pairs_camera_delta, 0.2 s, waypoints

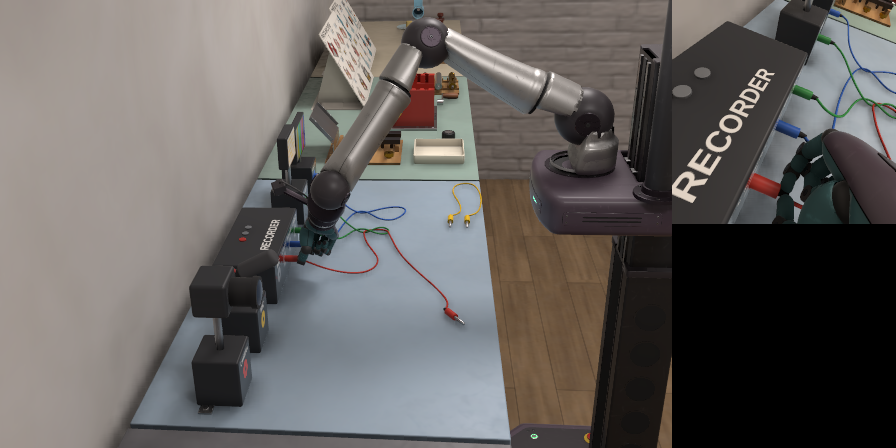R -76 86 1771, -31 90 29, 13 -26 96, 0, tips 16 38 105, 20 53 106, 6 43 65, -10 41 58, -21 40 52. Base. Camera 864, -4 -90 -42

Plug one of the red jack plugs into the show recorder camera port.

position x=-15 y=-5 z=-2 rotation rx=+0.0 ry=-0.7 rz=+0.5 thumb thumb_x=+3 thumb_y=+13 thumb_z=-8 index index_x=+1 index_y=-13 index_z=-8 middle middle_x=+0 middle_y=+1 middle_z=-2 ring ring_x=-1 ring_y=+1 ring_z=-1 little little_x=+0 little_y=+1 little_z=-1
